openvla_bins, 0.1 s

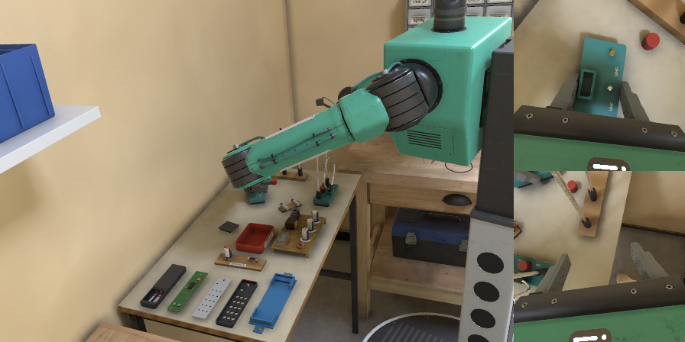R 243 -97 1833, -46 78 42, 4 -46 89, 88. L -2 72 1772, 5 51 86, 99 -12 1, 58. Base. Camera 887, -11 -89 -45

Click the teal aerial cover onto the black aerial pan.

128 128 128 128 128 128 203 128 127 128 128 128 128 111 128 128 128
